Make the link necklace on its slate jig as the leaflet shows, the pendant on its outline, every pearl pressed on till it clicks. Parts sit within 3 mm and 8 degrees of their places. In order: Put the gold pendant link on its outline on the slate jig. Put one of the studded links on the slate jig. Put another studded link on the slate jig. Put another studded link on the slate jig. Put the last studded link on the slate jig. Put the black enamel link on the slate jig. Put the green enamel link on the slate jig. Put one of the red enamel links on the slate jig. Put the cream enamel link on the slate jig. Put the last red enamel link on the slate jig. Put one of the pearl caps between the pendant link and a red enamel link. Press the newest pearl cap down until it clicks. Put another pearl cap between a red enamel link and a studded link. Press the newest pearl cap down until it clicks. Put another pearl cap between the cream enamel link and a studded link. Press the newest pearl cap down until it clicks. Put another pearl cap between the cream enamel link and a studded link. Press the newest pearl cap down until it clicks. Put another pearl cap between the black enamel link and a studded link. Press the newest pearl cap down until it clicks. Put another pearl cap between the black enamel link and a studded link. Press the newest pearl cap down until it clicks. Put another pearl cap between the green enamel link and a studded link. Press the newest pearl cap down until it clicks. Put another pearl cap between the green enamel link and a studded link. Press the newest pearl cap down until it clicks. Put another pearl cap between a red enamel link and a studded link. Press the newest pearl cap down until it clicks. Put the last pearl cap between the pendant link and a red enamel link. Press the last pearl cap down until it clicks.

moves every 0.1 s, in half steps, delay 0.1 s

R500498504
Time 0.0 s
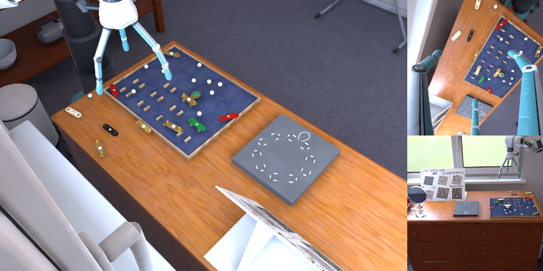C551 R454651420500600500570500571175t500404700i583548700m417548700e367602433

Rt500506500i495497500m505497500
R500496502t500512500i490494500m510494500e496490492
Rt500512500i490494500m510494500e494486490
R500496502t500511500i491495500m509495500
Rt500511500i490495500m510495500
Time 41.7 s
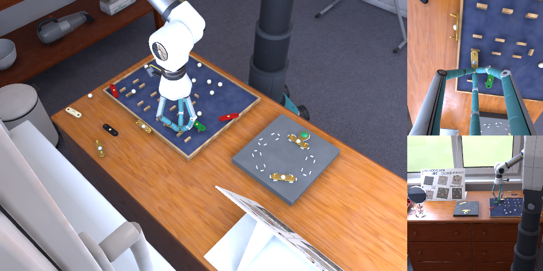C551 R481701416500600500591500541003t500492700i507504700m494504700e440578482

Rt500505497i493496496m506496496
Rt500507497i490494495m509495495
R500496502
R502480502498502500500m508495497
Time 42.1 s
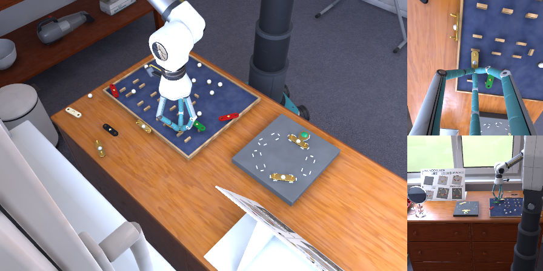C551 R481701416500600500591500541001t500493699i505503699m495503699e440578482

R508460498498506500500
R530446484498514498500
R557444465496526496500
R585456447496536494500
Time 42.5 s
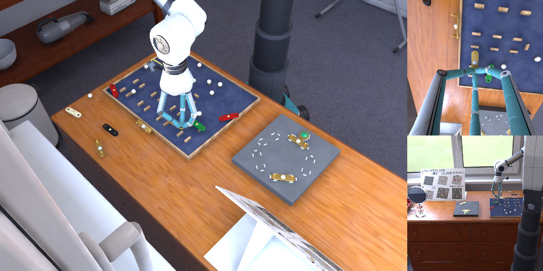C551 R483695414500600499593500536000t500493699i505503699m495503699e439574481

R603474436494542494500
R613488430494546494500
R617494428492546494500
R617496428490546494500
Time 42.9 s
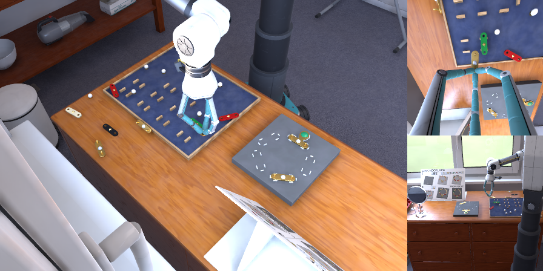C551 R498691404503600496599498516000t500493699i505503699m495503699e446588479

R617496428490546494500
R617496430490546496500
R615496430490546496500
R609498436490542498500
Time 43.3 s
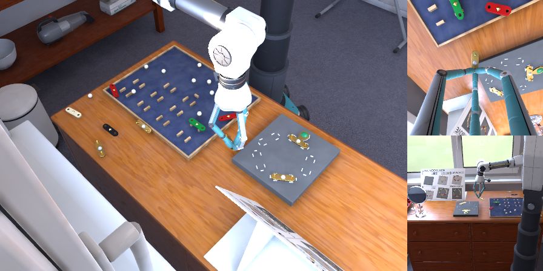C551 R520691390504599490599494485000t500493699i505503699m495503699e461605472

R595502444490536498500
R567512461492524500500
R538522477496514500500i492494496
R516520492
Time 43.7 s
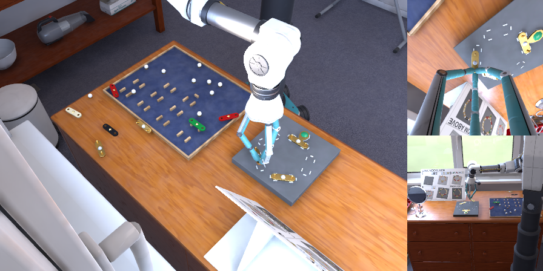C551 R535692380502599485594492467000t500493699i505503699m495503699e478614466

hold
R502500502498500500500
hold
R502496502498500500500
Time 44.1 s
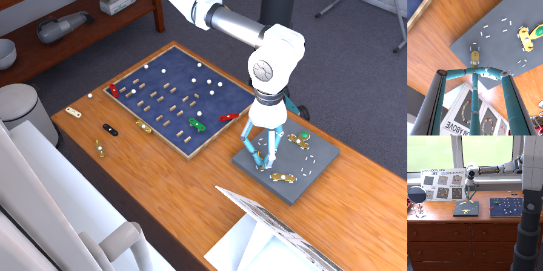C551 R536694379502599484593492465000t500493699i505503699m495503699e481616465

hold
R500502500506498500500
R500514496516496500500
R500518496520494500500
R500516500516496500500
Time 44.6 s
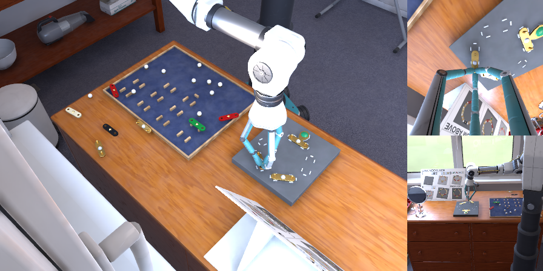C551 R536695379503599487594493466000t500493699i505503699m495503699e483616464

R500508510510498500500
R500502518
R498498518504500502500
R498498516504500502500
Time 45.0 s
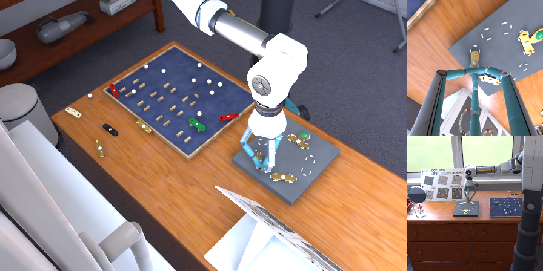C551 R536698380503600495594495467000t500493699i505503699m495503699e485615462

R500500510508500502500
R500502504512500502500
R502504500514500502500
R502504498514500502500
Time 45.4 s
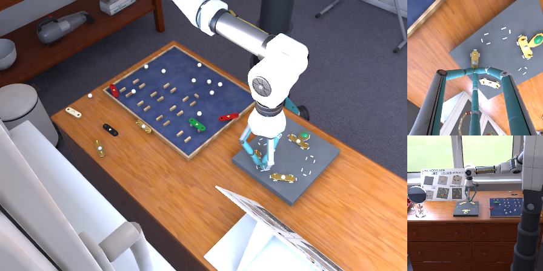C551 R536698382502600499594498467000t500493699i505503699m495503699e487615461

R502502498510500502500t500503499i496497499m504497499
Rt500499500i500500501m501500500
R500496502i501500500m499500500
Rt500498500i501501499m498501500
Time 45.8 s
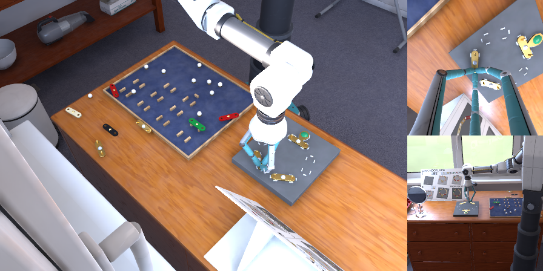C551 R536699381501600506594501467002t500492699i506504700m494504700e491614458

Rt500498500i502501499
Rt500497500i502501500m498501500
Ri504502500m497502500
hold
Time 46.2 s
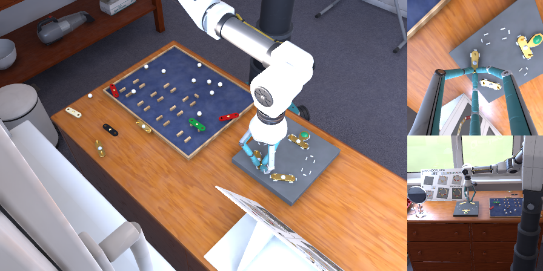C551 R536699381501600506594501467006t500490699i508504699m492504700e491614457

Rt500499500m498501500
hold
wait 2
R498476502t500499500i501501500m499501500
R490458502500498500500
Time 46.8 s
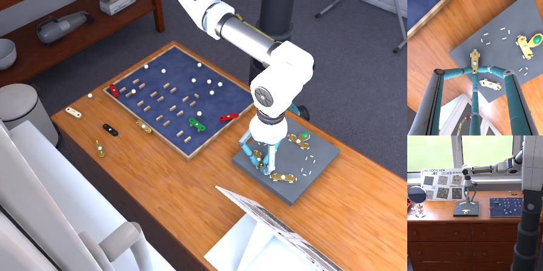C551 R536699381501600506594501467013t500487699i511506699m489506700e491614457

R458450507498496500500
R420460515498494500500
R388476522498494500500
R374486522498492500500
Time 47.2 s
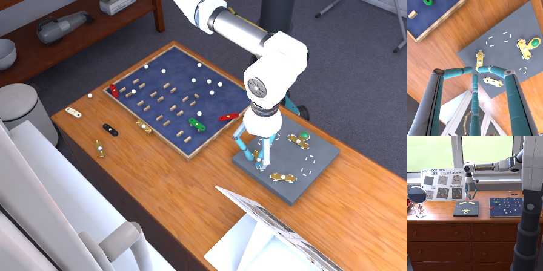C551 R530693382501600505595501469015t500486699i512507699m488507700e484612459

R370492524500492500500
R368494522500490500500
R368496522498490500500
R366496524498490500500
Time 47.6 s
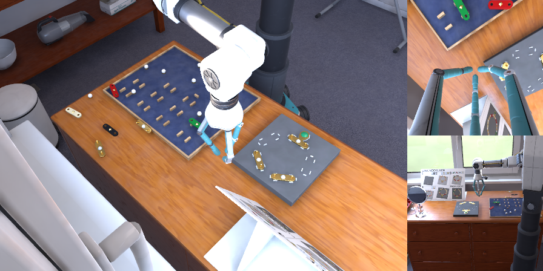C551 R511692385501600504596501472015t500486699i512507699m488507700e468606465

R366496524498492500500
R368496524498492500500
R368496524498490502500
R366496524498490502500
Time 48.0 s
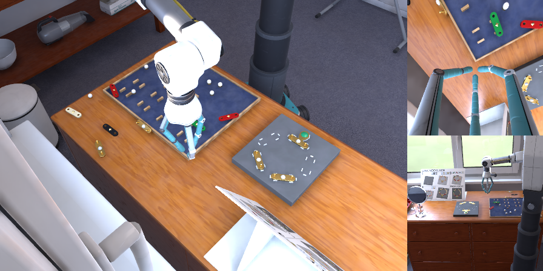C551 R487692388501600503598500478015t500486699i512507699m488507700e455597472

R366496524498490500500
R366496524496490500500
R366496524496490500500
R366494522496492502500
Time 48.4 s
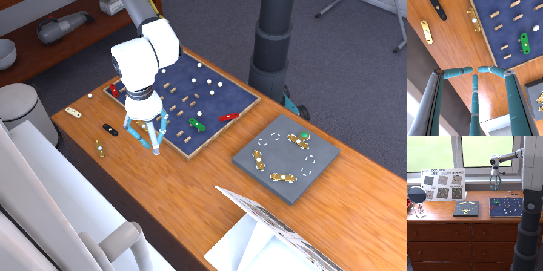C551 R465692392500600502599500484015t500486699i512507699m488507700e446587477

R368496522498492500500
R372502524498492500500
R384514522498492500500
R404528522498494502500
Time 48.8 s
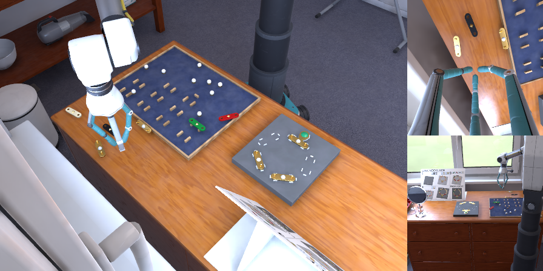C551 R439692396501600500599499490015t500486699i512507699m488507700e441580480

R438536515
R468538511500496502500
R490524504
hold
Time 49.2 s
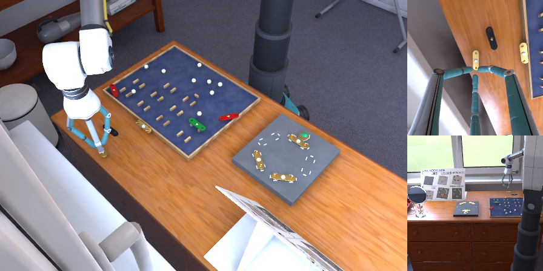C551 R426698398501600500600499493015t500486699i512507699m488507700e443584480

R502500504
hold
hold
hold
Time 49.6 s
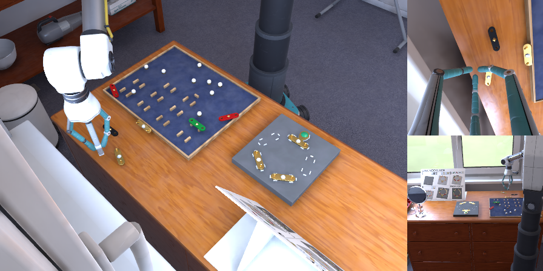C551 R426700398500600500600500493015t500486699i512507699m488507700e444586480

R504478504498502500500
R510462502
R532448489498504500500
R558450477500504500500
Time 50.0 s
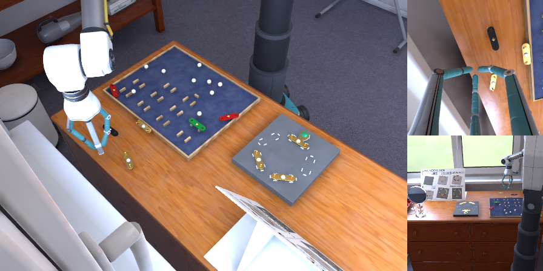C551 R426698397500600500600500493015t500486699i512507699m488507700e442583480

R583464463500504500500
R595484456500506500500
R591508460
R575528469500504500500
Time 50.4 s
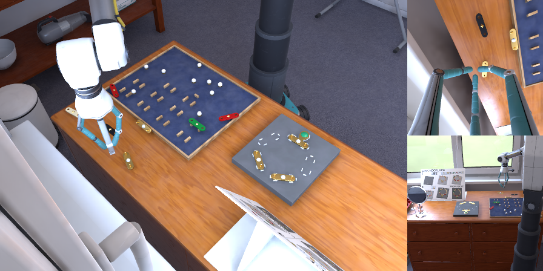C551 R438692392500600500600500490015t500486699i512507699m488507700e443583478

R548536481
R526536492500502500500
R510524500
hold
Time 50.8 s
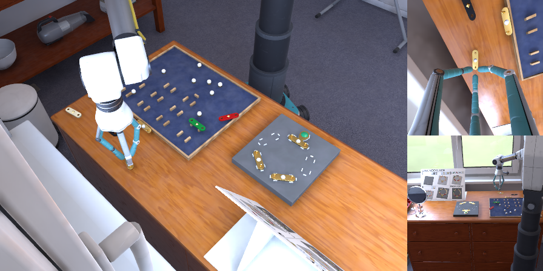C551 R447698387500600500599500488015t500486699i512507699m488507700e450592475

R502502504498500500500
hold
hold
hold
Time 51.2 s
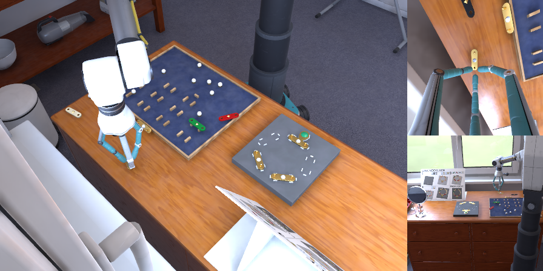C551 R448700387500600499599500488015t500486699i512507699m488507700e451593474

R500504504
R500512504
R500518504
R500518504
R502514504
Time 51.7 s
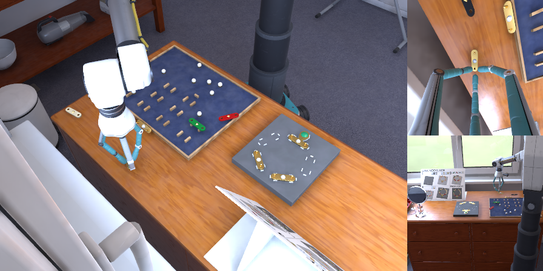C551 R448701387500600500599500488015t500486699i512507699m488507700e452594474

R502510504
R502504504
hold
hold
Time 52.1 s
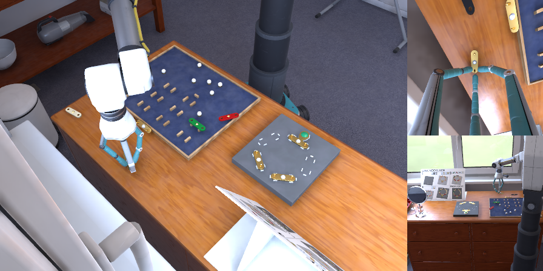C551 R448705387500600500599500488015t500486699i512507699m488507700e453596474

Rt500502500i498499500m503498500
Rt500505500i496498500m504497500
Ri496498500m504497500
Rt500505500i496497500m505497500
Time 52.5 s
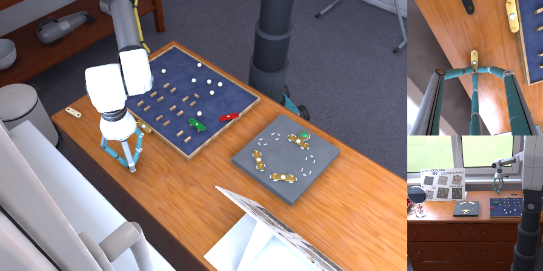C551 R448705387500600499599500488010t500489699i510506699m491506700e453596474

Rt500505500i496497500m505497500
Rt500505500i496497500m505497500
Rt500502499i497498499m504498498
Rt500506497i491495496m509495495
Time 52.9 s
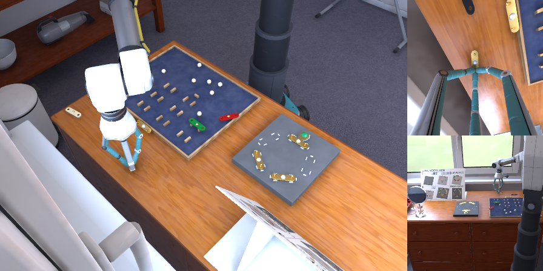C551 R448705387500600499599500488002t500493700i507504700m494503701e453596474

Ri491495495
hold
hold
hold
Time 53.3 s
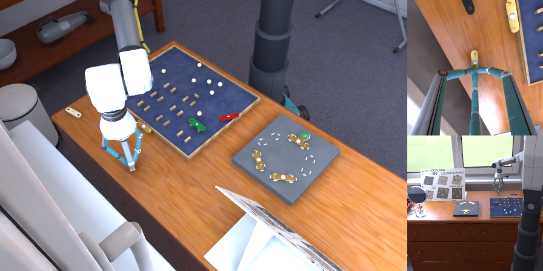C551 R448705387500600499599500488000t500494699i507504699m495503699e453596474

R502478504500502500500
R506458502500504500500
R526436502498510500500
R552428499498516498500
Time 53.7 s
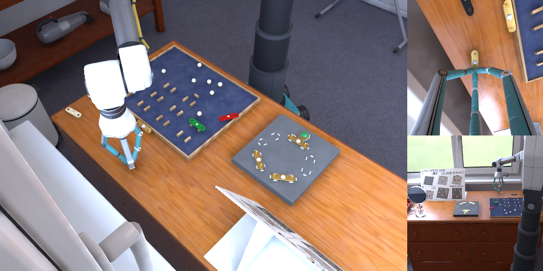C551 R448701387500600499599500487000t500493699i507504699m495503699e452595474

R584436497498522498500
R608452494496524498500
R624470492496526498500
R630484492496528498500
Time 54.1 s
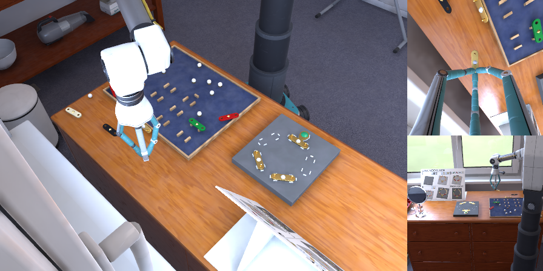C551 R462691385500600497597499474000t500494699i507504699m495503699e449591475

R632492490496528498500
R632496490494530498500
R632496490494530498500
R632496492494530498500
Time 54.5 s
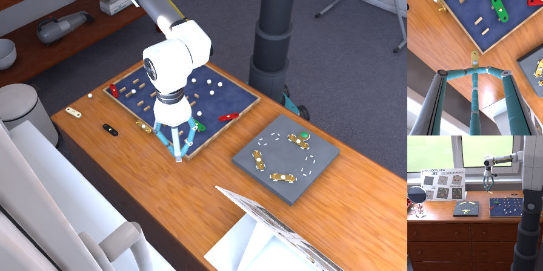C551 R484691383500600495591497458000t500493699i507504699m495503699e454598473

R632496490494530498500
R634496490494530500500
R632496490494530500500
R634496492494530500500
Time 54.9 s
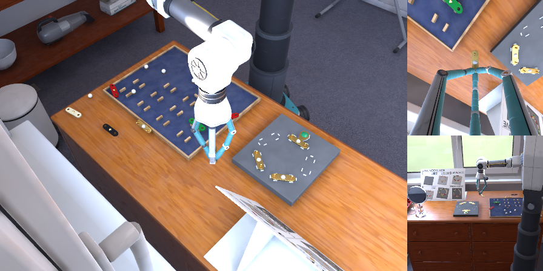C551 R507690381500600491582495443000t500494699i507504699m495503699e465607470

R632496490494530500500
R632496490494528500500
R632498490494528502500
R632496490494528502500
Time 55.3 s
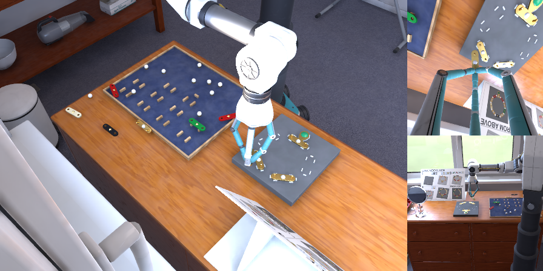C551 R529690378498599489571493430000t500494699i507504699m495503699e480615465

R634496490494528502500
R630496490496526502500
R620498492496524502500
R602502494496520502500
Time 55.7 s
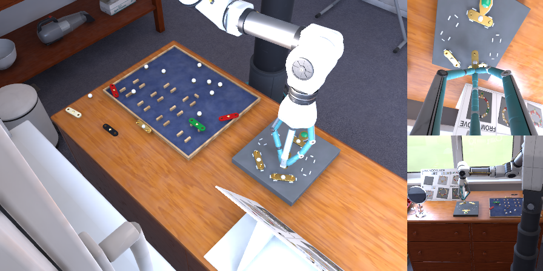C551 R551690376494599487558493419000t500494699i507504699m495503699e499620460

R570512497496514500500
R540522499
R514520502
R504510502
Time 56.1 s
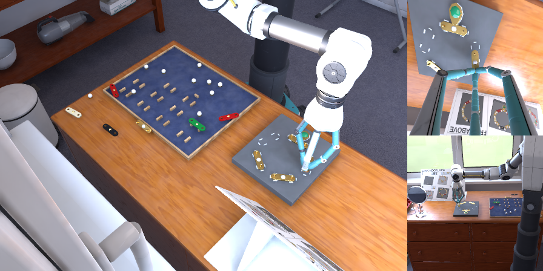C551 R563693375493599486552492415000t500494699i507504699m495503699e512621458

hold
hold
hold
R502508500510500498500
R500518498518500498500
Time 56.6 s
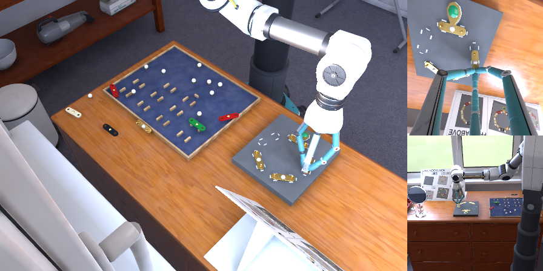C551 R563694375493599486552491415000t500494699i507504699m495503699e512622458

R502518500518500498500t500506497m508497497
R504512506
R506504512504500498500
R506500516502500498500
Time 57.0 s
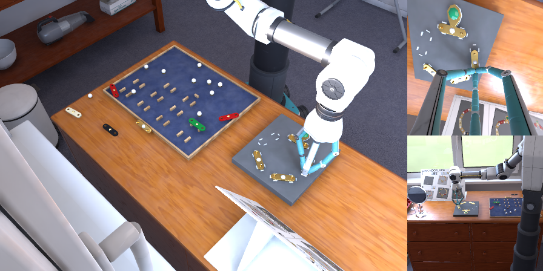C551 R563698375494600495552499415000t500494698i507504699m495503699e516620456

R506500516504500498500
R506500512506500498500
R504502506508500496500
R500502502512500494500
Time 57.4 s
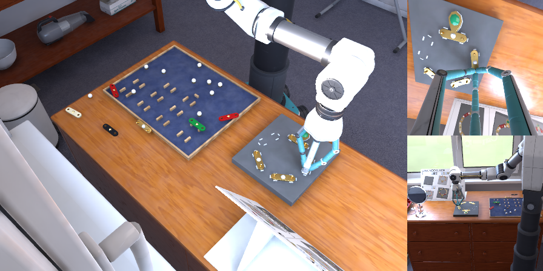C551 R564698377496600497552500415000t500494698i507504699m495503699e516620456

R500502500512500494500
R498502500512500494500t500504499i494495498m506496498
Rt500501500i498498499m502499499
Rt500499500i501500500m500501500
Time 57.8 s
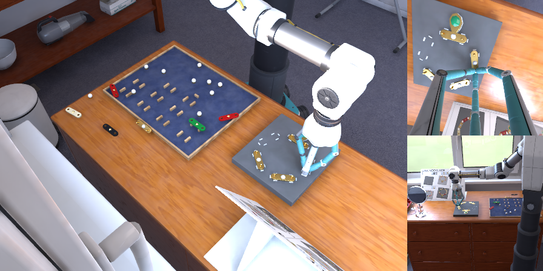C551 R564699377499600504552504415001t500494698i507504699m495504700e518618454

Rt500499500i501501500m499501500
Rt500498500i502501500m499501500
Rt500497500i502501500m498501500
Rt500498500
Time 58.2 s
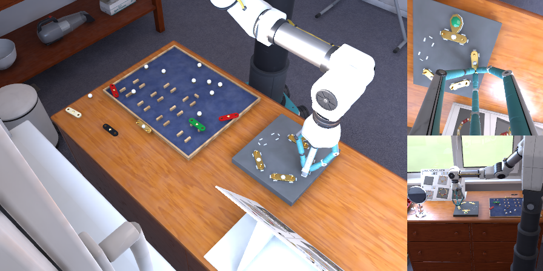C551 R564699377500600505552504415006t500492699i509505699m493505700e519618454

hold
Rt500499501i501500500m497501500
Rt500498501
Rt500498501
Rt500498500
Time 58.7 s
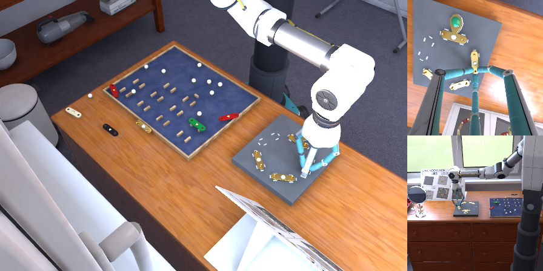C551 R564699377500600505552504415011t500489699i510506699m489506700e519618454

hold
Ri501500500
hold
R502496504498508500500t500494500i505503500m495502500
R504494508496522500500t500489500i510506500m491505500
R506494512494534500500t500486500i512508500m488507500
R508492514492542500500
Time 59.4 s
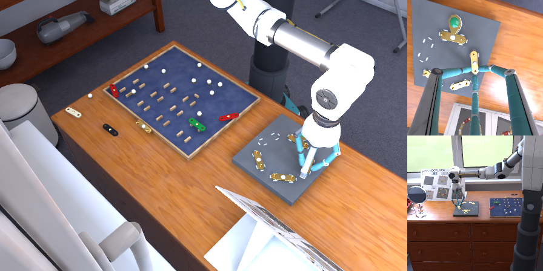C551 R564699377500600505550504413019t500484699i514508699m486508700e518618454

R506496512492536502500
R504502508e498506506
R502508504i501500500
R502510502
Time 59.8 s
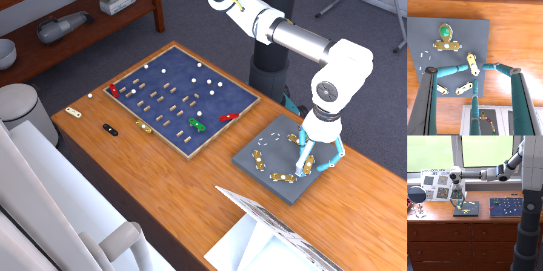C551 R565698379500600500530500405043t500472699i524514699m476514700e518621457

R502506502
R506502502
R508500500
R508498500
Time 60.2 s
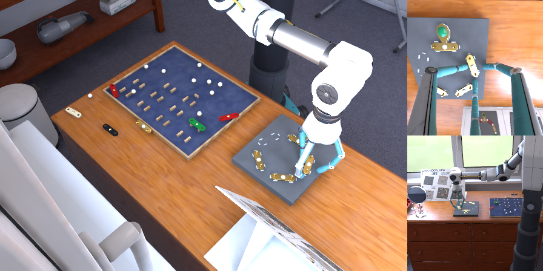C551 R566700379500600500528500404044t500472699i525514699m476514700e518621457

R506496500
hold
R502492502
R500486504
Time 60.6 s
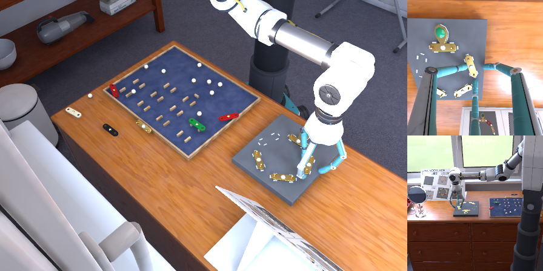C551 R567700378500600500528500404044t500472699i525514699m476514700e519621457

R498482504
hold
hold
hold
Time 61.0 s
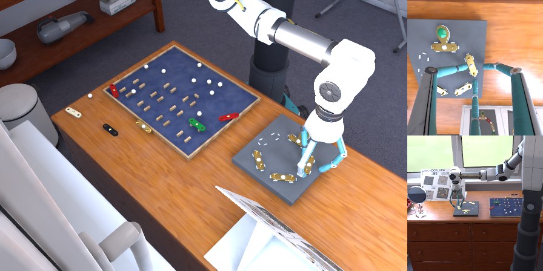C551 R566699378500600500528500404044t500472699i525514699m476514700e518621457

hold
R498478504500498498500t500505500i495497500m506497500
R490460506498494498500t500511500i490494500m510494500
R458456515496484496500t500512500i490494500m511494500
R422466527494472492500t500502500i497498500m504498499
